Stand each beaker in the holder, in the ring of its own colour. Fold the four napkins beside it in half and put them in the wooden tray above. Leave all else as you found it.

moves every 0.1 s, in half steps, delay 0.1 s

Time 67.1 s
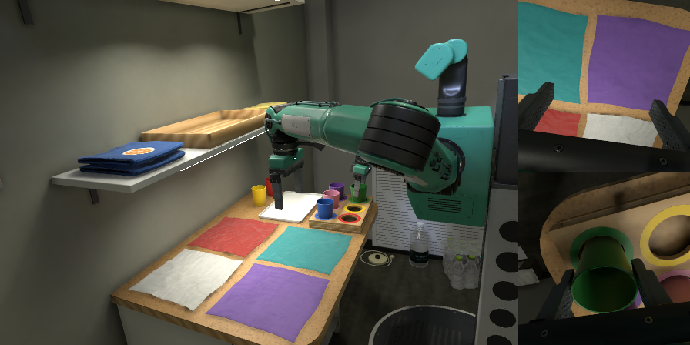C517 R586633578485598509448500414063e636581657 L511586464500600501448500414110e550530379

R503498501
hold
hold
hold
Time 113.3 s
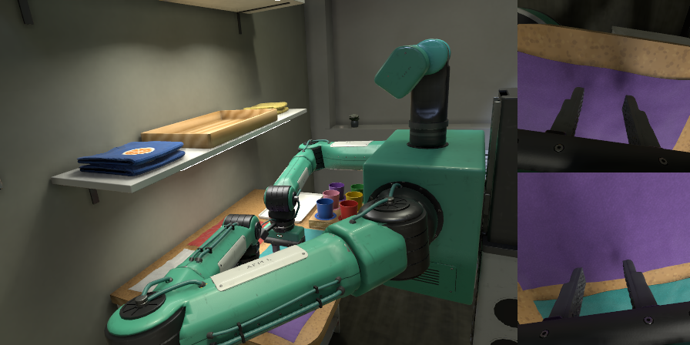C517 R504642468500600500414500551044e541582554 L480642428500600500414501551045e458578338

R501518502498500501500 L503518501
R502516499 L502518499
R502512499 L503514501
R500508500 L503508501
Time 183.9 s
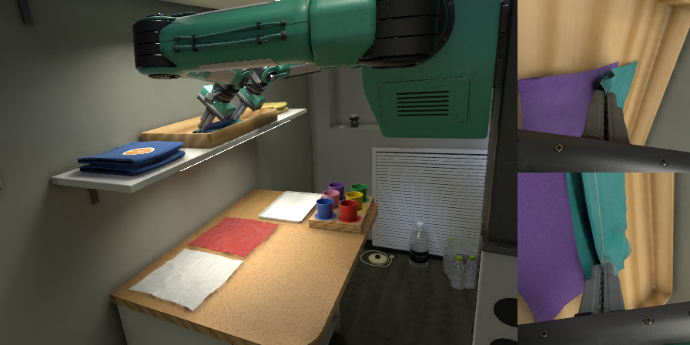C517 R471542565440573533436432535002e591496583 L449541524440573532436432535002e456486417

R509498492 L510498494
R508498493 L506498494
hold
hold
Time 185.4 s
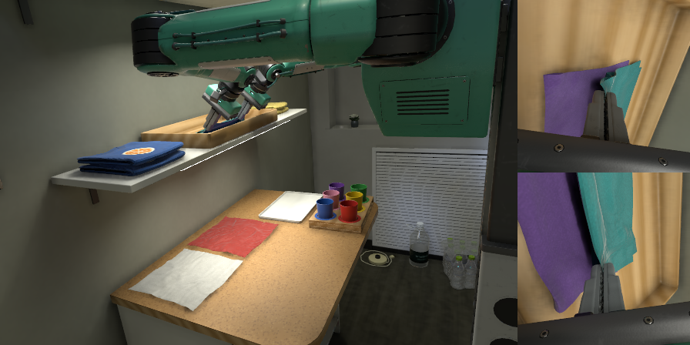C517 R476542563441574532435433536002e594495583 L454541522442575532434433536002e456485416

R504498495
hold
L502498496
hold
hold
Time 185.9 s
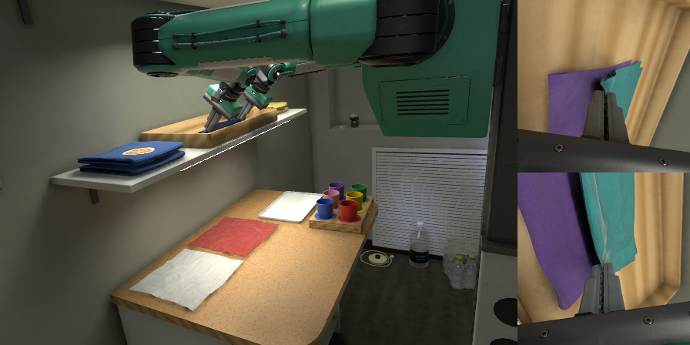C517 R476542563441575532435433536002e594495583 L454541521442575532434433536002e456485416

hold
R501498497500500500514 L501498497500500500514
hold
hold
hold
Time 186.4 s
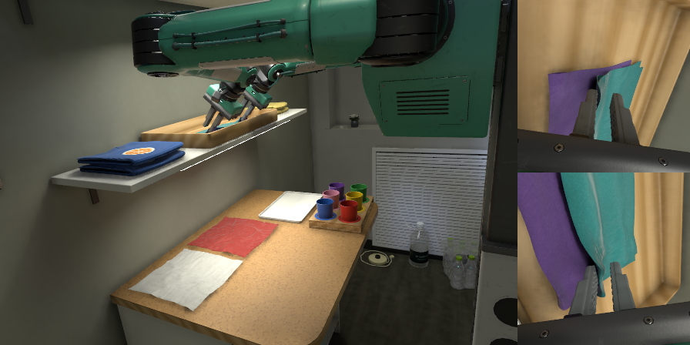C517 R476542563441575532435433536016e594495583 L454541521442575532434434536016e456485416

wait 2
R502496496 L502496496
R506492494 L506492494
R509488492 L509488492
R511486491 L510486489
R512482488 L510484489
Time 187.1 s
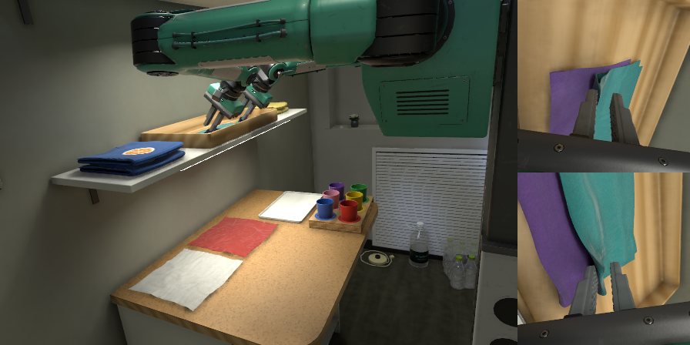C517 R477540562442575532435433536016e595495584 L455540521442575532434434536016e456484416

R513480490502500499504 L513482490500500500504
R516478488 L516478488
R519476486500500500505 L519474486500500500505
R522472486 L522472486
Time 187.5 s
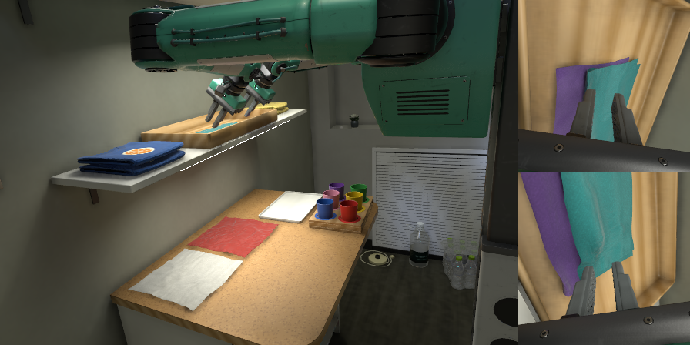C517 R480536560442575532435433536025e597493584 L458536519442575532434434536025e456482415

R522472486 L522474486
R514478489 L516480488
R508486490 L509486492
R504492495 L504492495
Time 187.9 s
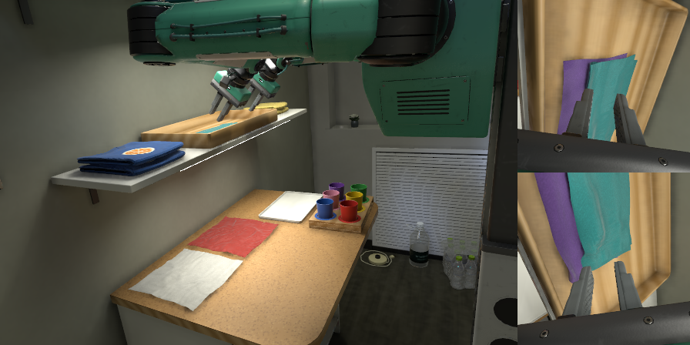C517 R484532558441574532435433536025e599491585 L462531517442575532434434536025e456480414

R502496496
hold
hold
R508498493499500498503 L506496491500500500503
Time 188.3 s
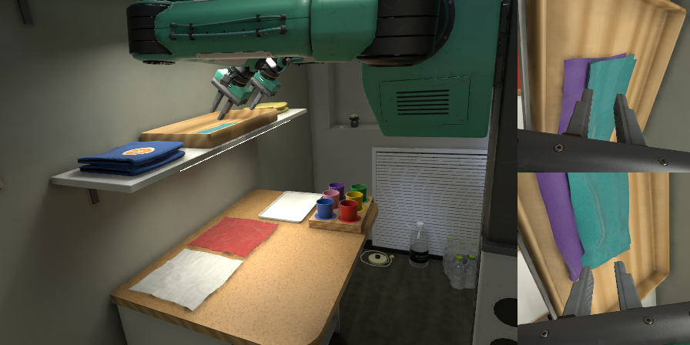C517 R484531558442575532435434536025e599491585 L462531517442575532434434536027e456480415

R514496489498500497506 L513494487498500497506
R524492481498500492500 L524494481497500490500
R534490475494500487506 L534492475494500487506e499490494
R547490466491500482500 L543490467491500485500e499488494
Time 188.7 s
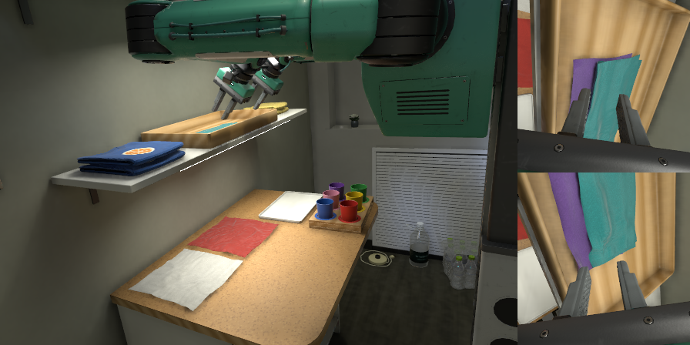C517 R490530554447580529430440539037e600490585 L468529513447580529430440538037e455478413

R555488460489500481505 L553488463489500481505
R558490457488500479500 L558490460489500478500
R559494459488500477500 L559492459489500478500
R556498461488500477500 L555498460486500478500
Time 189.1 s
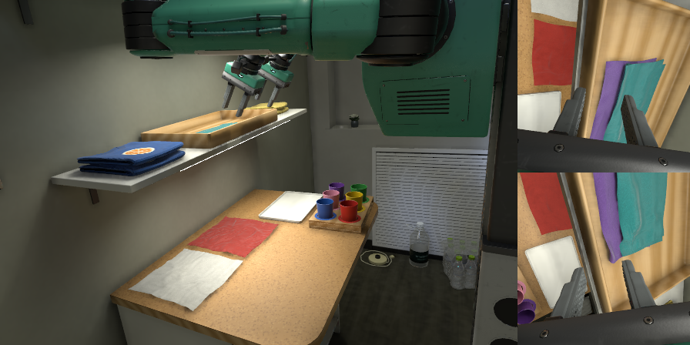C517 R503529546460589522422455543042e602487585 L480528505460589523422454543042e455478412

R553504461488502477500e497488499 L553506463486500478500e500506500
R551510464488502477500 L549512465488500477500e498512497
R549514465487500475503 L547514466487502475503e497520495
R546516465485500476500 L545516466487502475500e498524497
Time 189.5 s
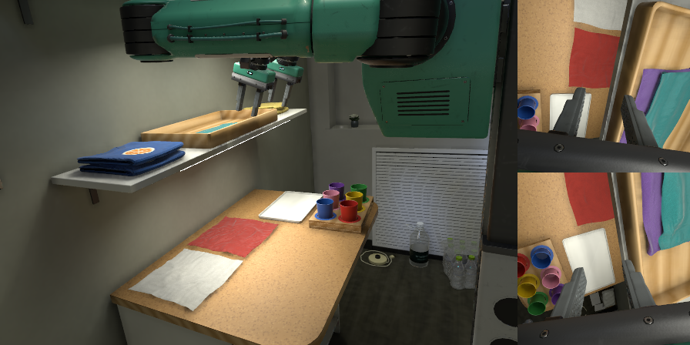C517 R513532539477596513416473547045e603485585 L490531498477596514416473547045e454480411

R545518466487500475500 L543518467486500478500e497530499
R543516467488502477500e492494498 L543516467486500478500e497528499
R544514469488502477500e496508500 L544516469488500477500e499526498
R539514472489500481500e493514497 L537516473490500480500e498526497
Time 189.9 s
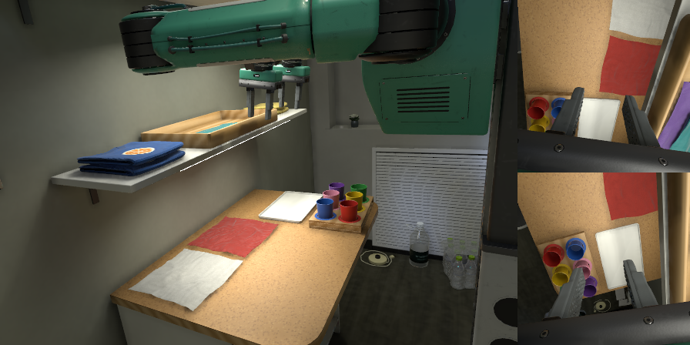C517 R521535533491599505414490549045e602486585 L498534493491599505413489549045e454485411

R529508478491500485500e495510499 L529510478491500485500e497518499
R520506483494500490500 L520506483494500490500
R513504487496500493500 L514504489496500493500
R508500493 L508500493
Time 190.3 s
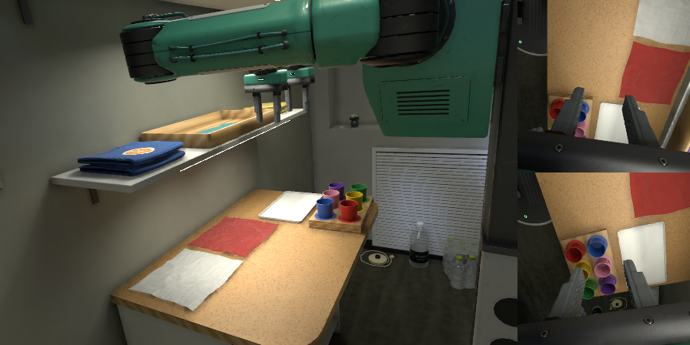C517 R526537530500600500413500550045e602487585 L502536490499600500413499549045e454488410

hold
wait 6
R500500496
R500506496e495508499 L501504497e499508498
R501514497e496516500 L501514497e499516498
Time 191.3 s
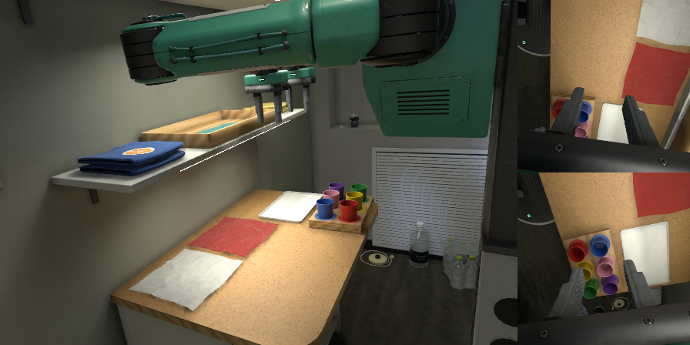C517 R526538530500600500413500550045e602488585 L503537490500600500413500549045e454488410

R501520497e497524499 L501522497e499526498
R501526497e497530499 L501526497e499532498
R501534497e496536500 L502534496e499538498
R501540497e497542499 L502542496e499542498
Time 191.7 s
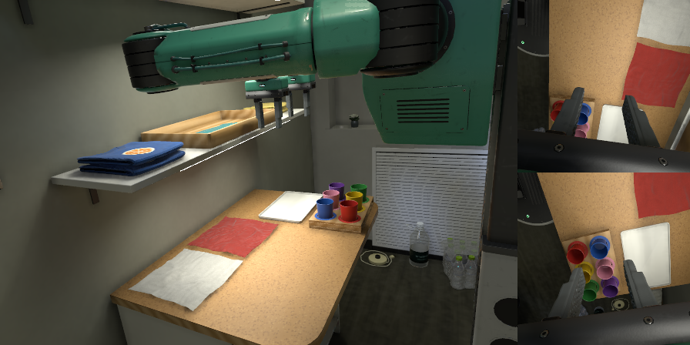C517 R526543530500600500413500550045e602494585 L503542490500600500413500549045e454495410

R501546497e497546499 L500548496e499548498
R502554496e497552499 L500552496e499554498
R502550496e497550499 L501550497e499552498
R501544497e496548500 L502546496e500548500
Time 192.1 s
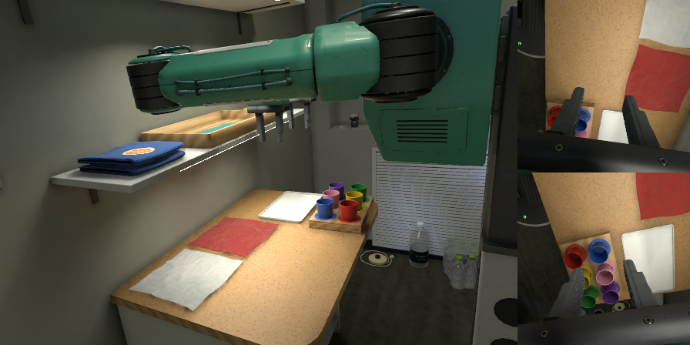C517 R526554530500600500413500550045e602504585 L503553489500600500413500549045e454505410

R501544497e496548500 L502546496e500548500
R501544497e496548500 L501544497e500548500
R501542497e496546500 L501542497e500548500
R501542497e496546500 L501542497e500546500
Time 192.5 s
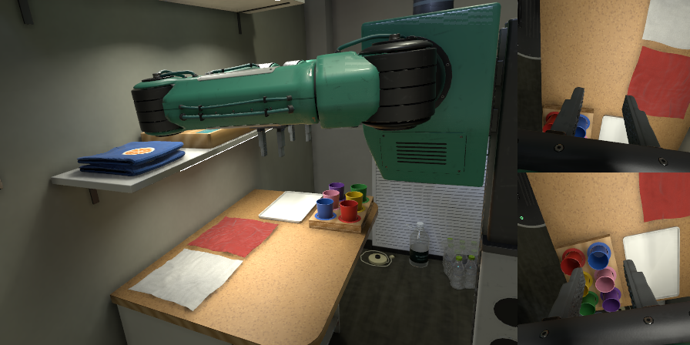C517 R526564530500600500413500550045e602514585 L503563489500600500413500549045e454515410

R502546496e496548500 L502548496e499550498
R502544496e496548500 L501544497e499548498
R501544497e496548500 L501542497e499548498
R501544497e496548500 L501542497e500548500
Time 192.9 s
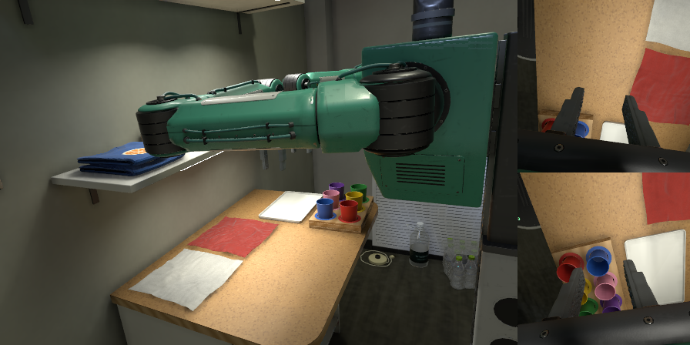C517 R526574530500600500413500550045e602524585 L503573489500600500413500549045e454525410

R501544497e496548500 L501546497e500548500
R501544497e496548500 L501548497e499550498
R501546497e496548500 L501546497e499550498
R501546497e496548500 L501546497e499548498
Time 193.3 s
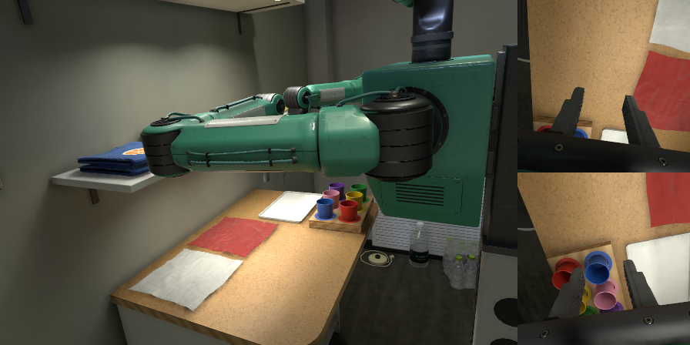C517 R526584530500600500413500550045e602534585 L503583489500600500413500549045e454535410

R501544497e496548500 L501544497e500548500
R501542497e496546500 L501544497e500548500
R501544497e496546500 L502544496e500548500
R501546497e496548500 L501546497e499548498
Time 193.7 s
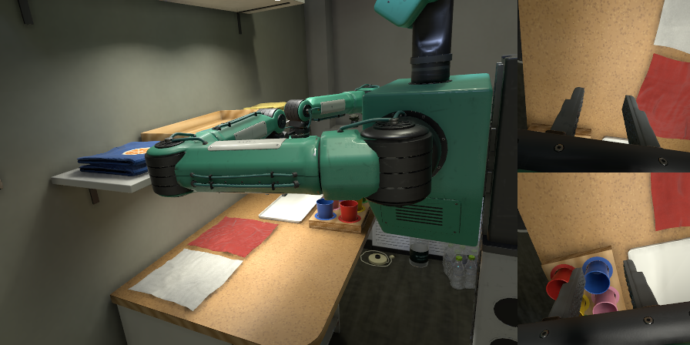C517 R526594530500600500413500550045e602544585 L503593489500600500413500549045e454545410

R501544497e496548500 L501544497e499548498
R501542497e496548500 L501544497e500548500
R501542497e497546499 L501542497e500548500
R502544496e497546499 L501542497e500546500
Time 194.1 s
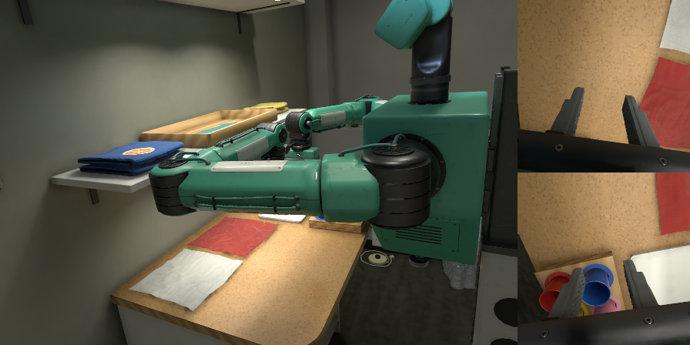C517 R526603530500600500413500550045e602554585 L503603489500600500413500549045e454555410

R501542497e497546499 L501542497e500544500
R501544497e497546499 L501546497e500548500
R501542497e496546500 L501542497e500546500
R501540497e497546499 L501540497e500546500
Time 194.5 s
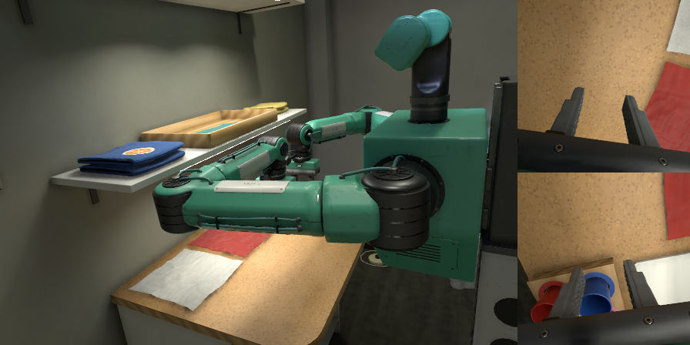C517 R526613530500600500413500550045e602564585 L503612489500600500413500549045e454565410

R501534497e497542499 L501536497e500542500
R501528497e496536500 L502530499e499536498
R501522497e496528500 L502520499e499526498
R501514497e497520499 L501514497e500520500
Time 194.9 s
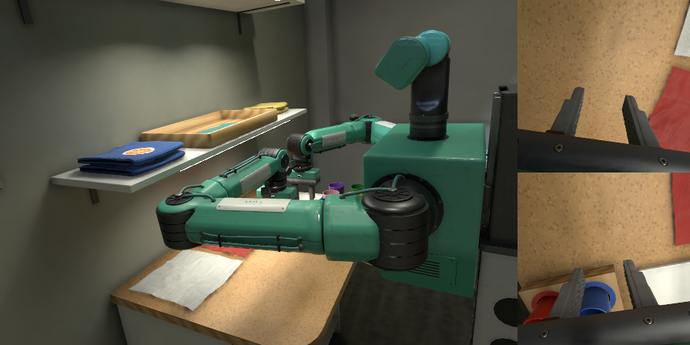C517 R526621530500600500413500550045e601571585 L503620489500600500413500549045e454572410

R501506497
L501502497
hold
hold
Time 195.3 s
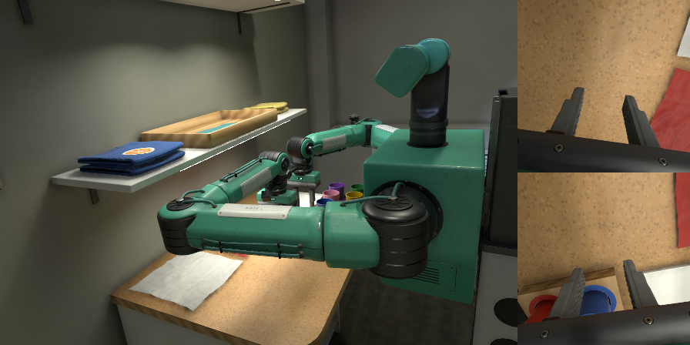C517 R526622530500600500413500550045e601572585 L503621489500600500413500549045e454573410

hold
R497502502 L497504499
R491506505 L492508502
R484514508 L484514508
R477522512 L475522513
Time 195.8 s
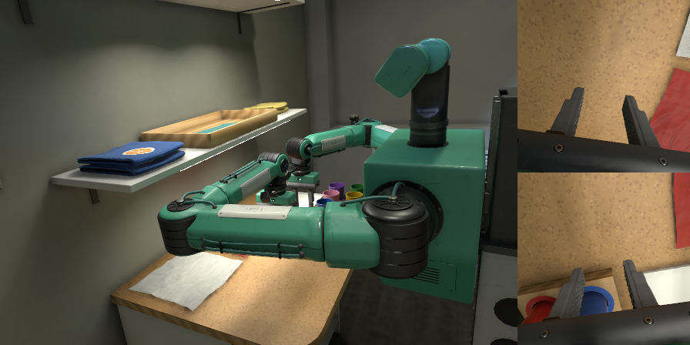C517 R523624532500600500413500550045e601573585 L500623491500600500413500549045e454574410

R466528518 L465530519500502500500
R458532523 L458534523
R451530527 L453532526
R449528531 L448528529
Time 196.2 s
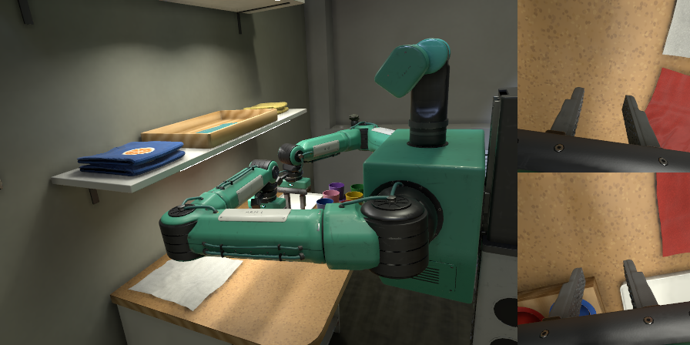C517 R515630537500600500413500549045e596576584 L492630496500600500413500550045e454578411

R445520533 L443522533
R439516535 L439516535
R436512537e456500489 L437512536
R436508537 L436508537e507498519
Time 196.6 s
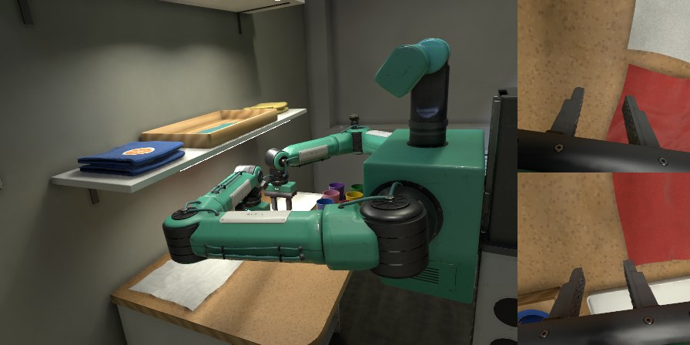C517 R501635546500600500413501550045e588578582 L478634505500600500413500550045e455580413

R436506537 L436508537e509500523
R437506536 L438506537e511500526
R439508535 L442508535
R443508533 L443508533
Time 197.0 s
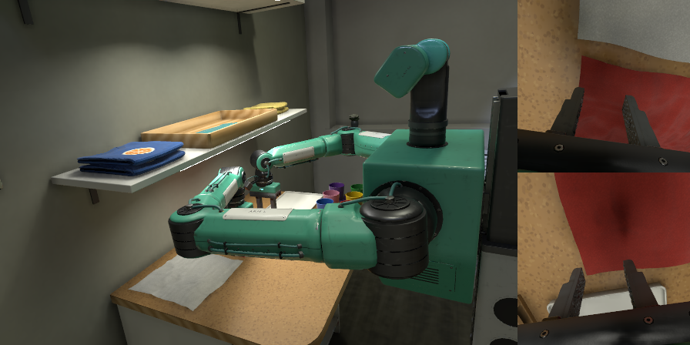C517 R489637553501600500413501549045e579578579 L466636512500600500413500550045e457579419

R448508529 L448508529
R454508528 L453508526
R459510525 L459510525
R461510521 L461510521
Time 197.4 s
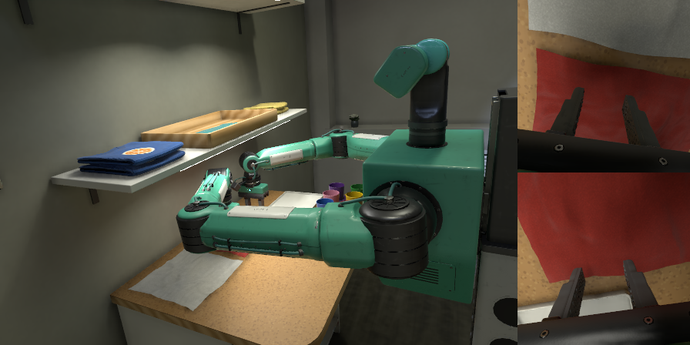C517 R479639559500600500413500550045e571579576 L455638518500600500413500550045e460581425

R468508517 L468508517
R473504514 L475504513
R482502509 L485502509
R490500503 L489502505
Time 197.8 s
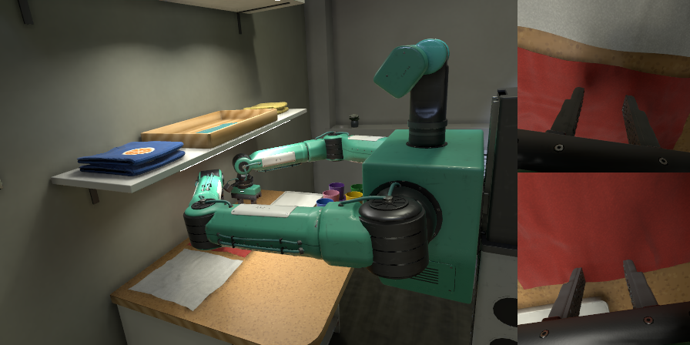C517 R472641563500600500413500550045e566580573 L449640522500600500413500550045e463581429

R496500500
R499498498
hold
hold
hold
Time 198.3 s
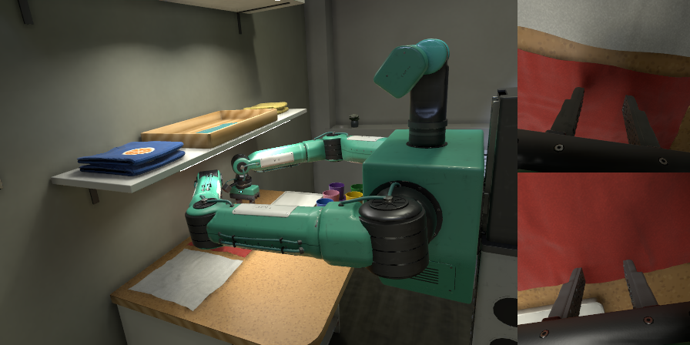C517 R472641563500600500413500549045e566580573 L449640522500600500413500550045e463582430

R502502499 L502500499
R502506499 L503506498
R502512499 L505512497500498500500
R502516499500498500500 L504516495
R503518498 L507518496500496500500e503504501
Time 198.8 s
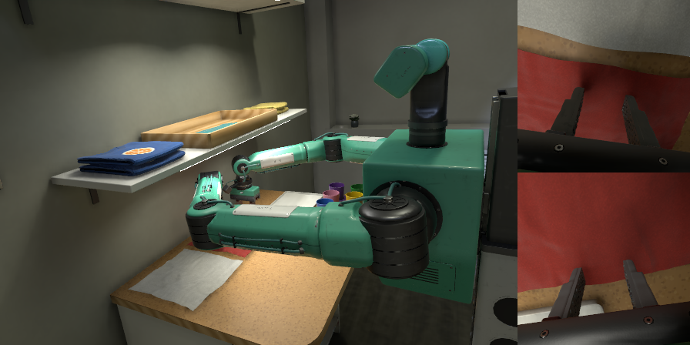C517 R472643563500600500413500549045e566581573 L449642522500600500413500549045e463583430

R503518498500498500500 L507520496e503504501
R502514499 L505514497e504508502
R501508497503498501500 L503508498502498499500e504512502
R501502497
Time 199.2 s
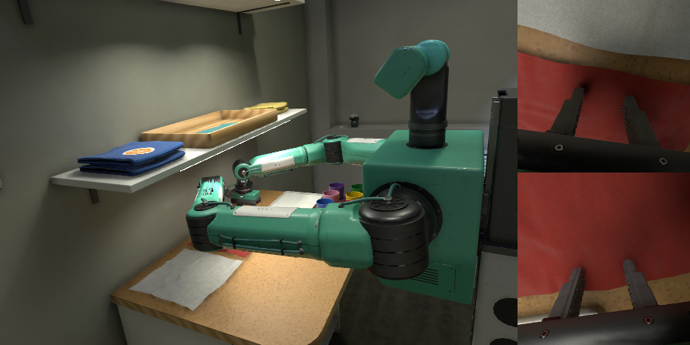C517 R473647563500600500412500548045e566583573 L450646522500600500412500548045e463584429

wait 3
R501498497
hold
L502500499
hold
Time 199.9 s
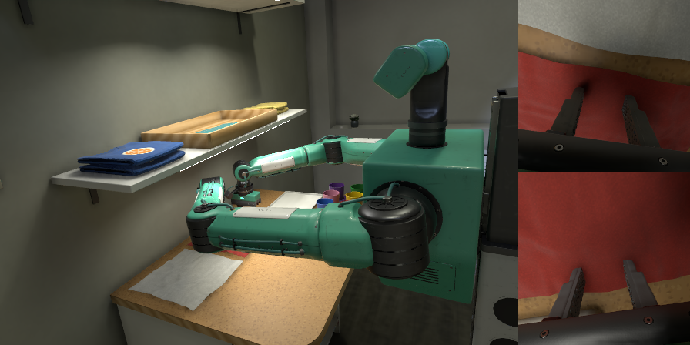C517 R473647563500600501412500548045e566583573 L450646522500600500412500547045e463584429

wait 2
R501498497
R501502497 L501502497
R501504497 L501504497
R502504499 L501506497
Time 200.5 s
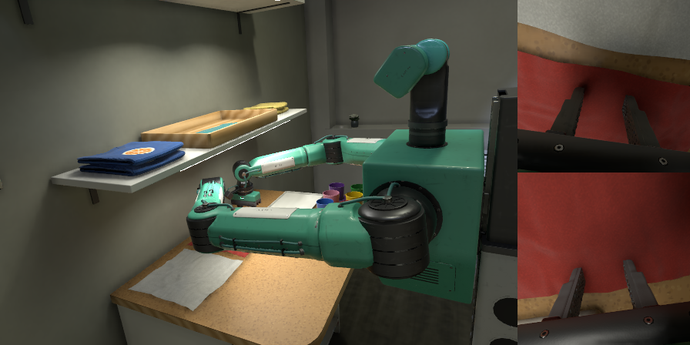C517 R473648563500600501412499548045e566583573 L451647522500600501412500547045e463585429

R502506499500500500497 L501506497500500500497
L501506497500500500496
L501506497500500500490
hold
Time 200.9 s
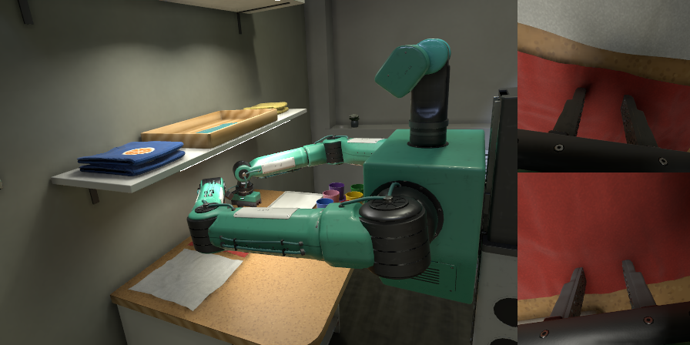C517 R473648563500600501412499548043e566583573 L451647522500600501412500547035e463585429

L501506497500500500509
hold
hold
hold
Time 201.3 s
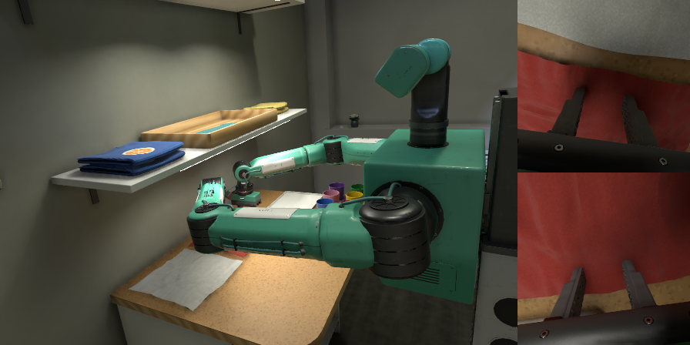C517 R473648563500600501412499548043e566583573 L451647522500600501412500547043e463585429

hold
R500504500500500500497 L501506497500500500497
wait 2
L499504498
R501504497500500500495 L499504498500500500494
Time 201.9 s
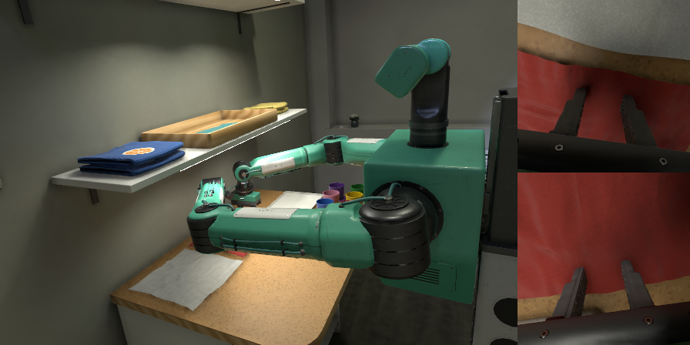C517 R473648563500600501412500548040e566583573 L451647522500600501412500547041e463585429

hold
L501506497
hold
R502504499500500500495 L501504497500500500495
hold
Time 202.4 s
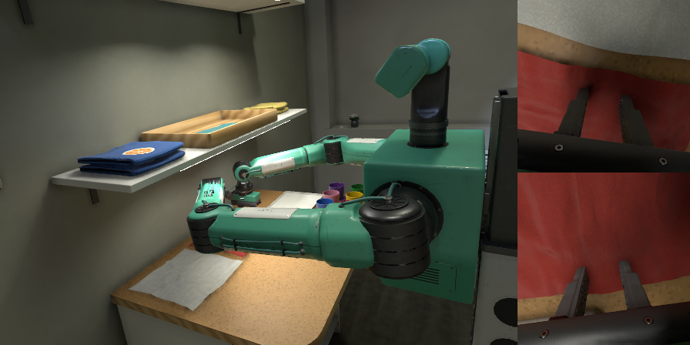C517 R473648563500600501412499548031e566583573 L451647522500600501412500547031e463585429

hold
L501506497
R502506499500500500495 L501506497500500500495
hold
R502504499
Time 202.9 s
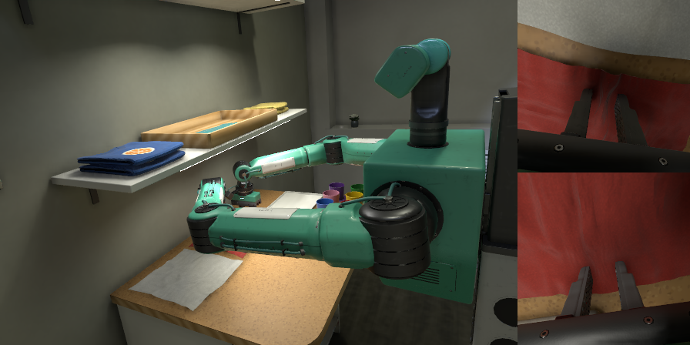C517 R473648563500600501412499548027e566583573 L451647522500600501412500547027e463585429

hold
R502504499499500498495 L501504497500500500495
hold
R501506497500500500500
hold
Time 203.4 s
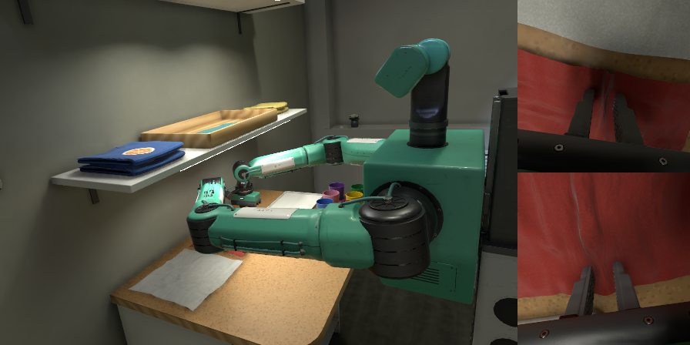C517 R472648563500600500412500547022e566583573 L451647522500600501412500547022e463585429

R502504499500500500495 L499506498500500500495
hold
hold
hold
R502506499500500500495 L501504497500500500495
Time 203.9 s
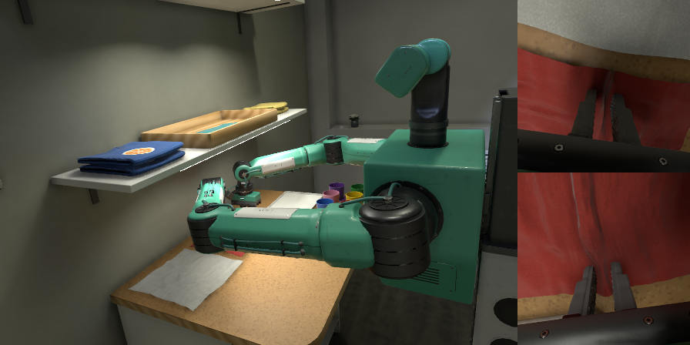C517 R473648563500600500412499547018e566584573 L451647522500600501412500547018e463585430

hold
R502504499 L501506497
hold
R502504499499500498496 L501506497500500500496
hold
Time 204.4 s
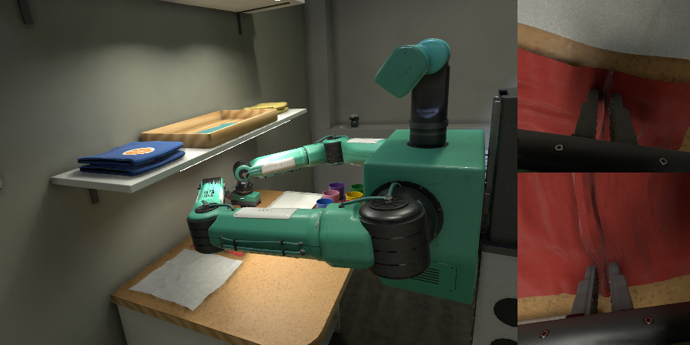C517 R472648563500600500412500547009e566584573 L451647522500600501412500547010e463585429

L501504497
R502506499
R502506499500500500497 L499504498500500500497
hold
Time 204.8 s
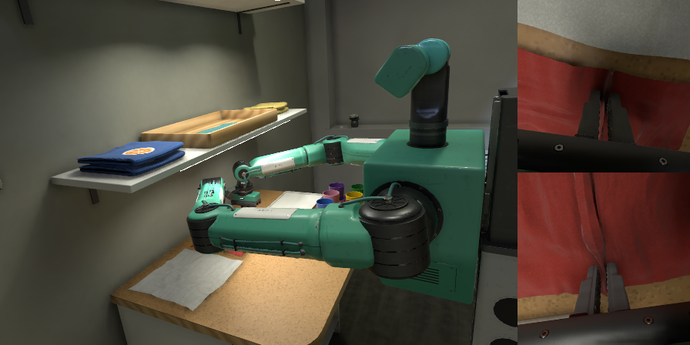C517 R472648563500600500412500547003e566584573 L451647522500600501412500548004e463585429

R503504498502500499505 L501506497500500500504
hold
R501504497500500500495 L501506497500500500495
hold
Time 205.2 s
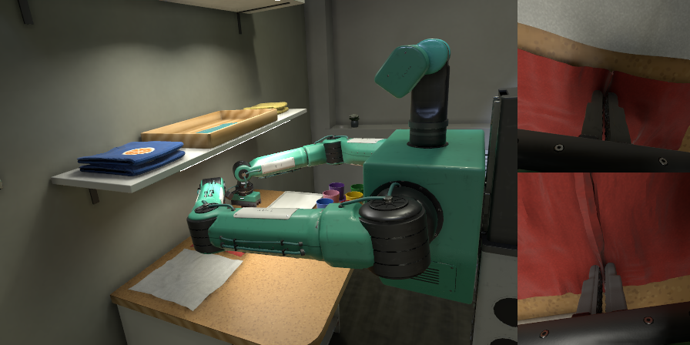C517 R473648563500600501412499547002e566583573 L451647522500600501412500548002e463585429

R502506499 L501504497
hold
R502504499
L501506497
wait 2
R501502497 L501502497
R501498497 L501500497501500502500
R501490497501502502500 L499492498
R501482497502502503500 L501484497500500504500
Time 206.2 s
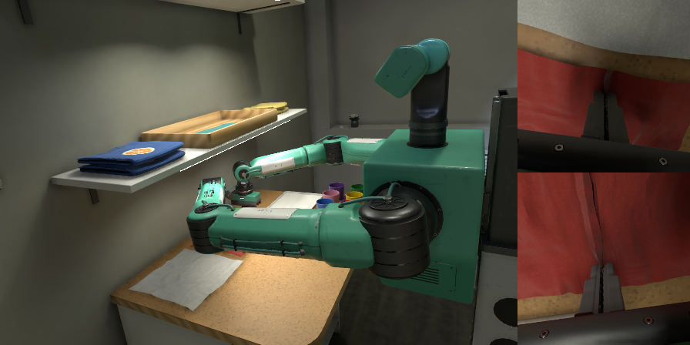C517 R473648563500600500412500547002e566583573 L451647522500600501412499547002e463585429

R502472499504500507500 L501474497502500508500
R503468498505500509500 L502468496503500510500
R503466498506500510500 L501466497506498510500
R501466497507500512500 L501466497507500512500
